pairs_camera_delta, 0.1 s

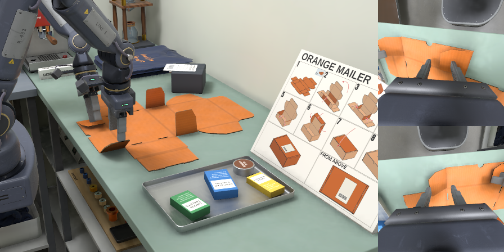R -189 13 1323, -6 86 51, -46 -48 75, 50. L -280 -26 1498, 20 98 3, -42 6 91, 50. Base. Camera 625, 0 -91 -41

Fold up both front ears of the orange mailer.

R: position x=+14 y=+39 z=-9 rotation rx=+11.1 ry=-2.5 rz=+5.1 | L: position x=+1 y=+5 z=-1 rotation rx=-0.8 ry=+0.1 rz=-0.2 grip=+1 | base forward=+0 left=+0 turn_left=+0.0
